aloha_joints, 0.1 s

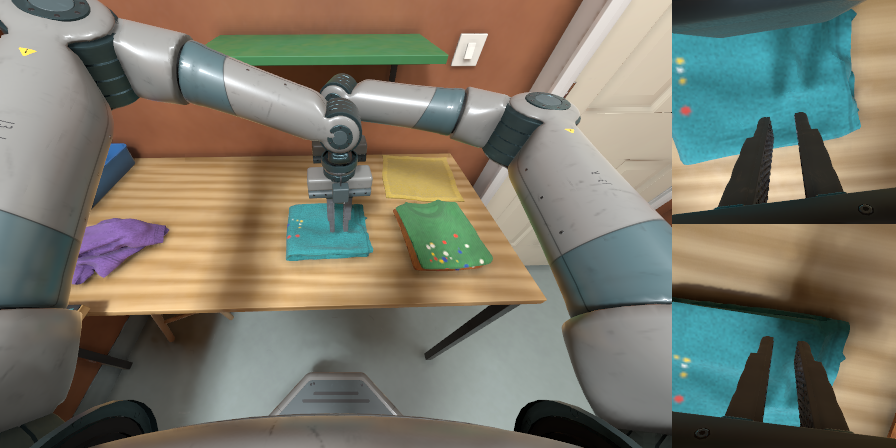R joints 94 15 -90 87 93 -91 -111, 631 -8 85, 0 0 -100, 6 -100 0, 22. L joints 111 14 -110 110 104 -70 94, 507 -7 84, 0 0 -100, 7 -100 0, 22. Torso joints 597. Base. Head 0 49. Camera 134 0 519, 66 0 -75, 0 -100 0
[1.934, 0.243, -1.917, 1.924, 1.820, -1.220, 1.642, 0.17, 1.637, 0.259, -1.578, 1.518, 1.630, -1.587, -1.945, 0.17, 0.597, 0.000, 0.000, 0.000, 0.000, 0.850]

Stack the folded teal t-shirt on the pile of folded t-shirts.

[1.947, 0.320, -1.933, 2.003, 1.804, -1.217, 1.643, 0.17, 1.636, 0.188, -1.578, 1.478, 1.630, -1.584, -1.919, 0.17, 0.597, 0.000, 0.000, 0.000, 0.000, 0.850]
